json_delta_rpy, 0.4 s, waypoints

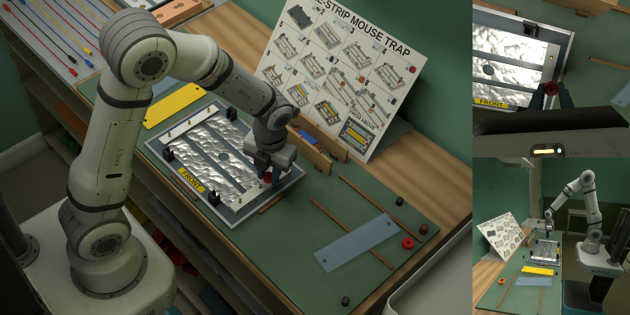R 456 -63 85, 0 0 -100, 35 -94 0, 25. Base. Camera -121 -663 1181, 39 49 -78, 77 -63 -1

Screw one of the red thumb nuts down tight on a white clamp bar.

{"arm": {"position": {"x": -13.4, "y": 11.1, "z": -9.7}, "rotation": {"roll": 0.2, "pitch": 0.3, "yaw": 1.3}, "grip": 0.14}, "base": {"forward": -0.1, "left": 0.0, "turn_left": 0.0}}
